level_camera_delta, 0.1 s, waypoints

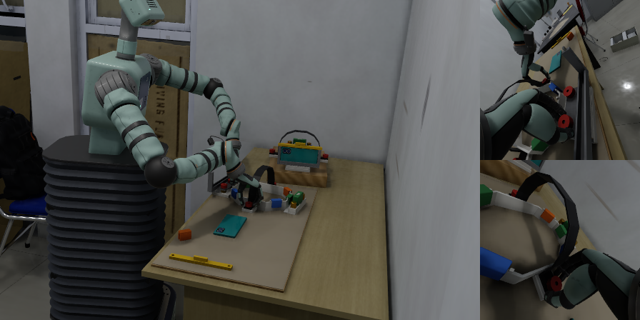R 73 645 1551, 0 100 0, 100 0 3, 27, tips 12 16 104, 17 56 105, 4 56 105. L 8 635 1738, 0 100 0, -28 0 96, 22, tips 12 -22 105, 17 -56 105, 4 -57 106. Base. Camera 685, 2 30 95, 100 -6 0

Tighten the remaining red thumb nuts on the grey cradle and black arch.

R499500499500500500497t500501500i500496500m500496500 L501500500500500500497t501500500i501500500m500506500 B500500500
